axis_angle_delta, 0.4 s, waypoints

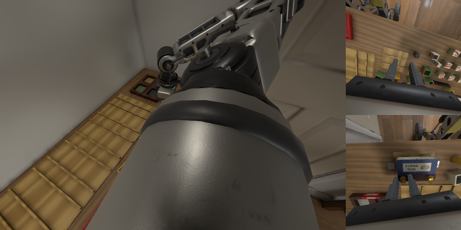R 209 -411 74, 0 0 -100, -9 100 0, 24. L 300 312 156, 0 0 -100, 7 100 0, 30. Base. Head -70 52. Camera 66 -71 477, 21 -58 -79, -94 -34 0

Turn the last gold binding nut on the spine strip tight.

right position: 0.0 0.0 0.0; rotation: 0.00 0.00 1.00 56.1
left position: 0.0 0.0 0.0
base: 0.0 0.0 0.0
